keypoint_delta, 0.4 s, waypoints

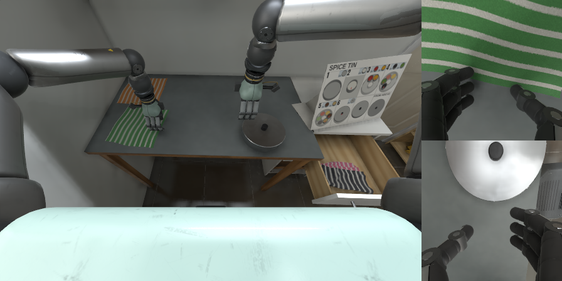R 140 431 416, 0 100 1, 0 1 -100, 52, tips 0 -36 145, 23 34 147, 0 34 146, -23 34 147. L -262 562 454, 0 100 -2, 4 2 100, 51, tips 0 36 145, 23 -34 147, 0 -33 147, -23 -33 147. Base. Head 0 58. Camera 1373, 0 85 53, 100 0 0

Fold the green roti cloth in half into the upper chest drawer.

R501500498498498504498500504t500500500i500501500m500501500r500501500 L480500504503500492498500508t500495500i500504500m500504500r500503501 B500500500 E501500
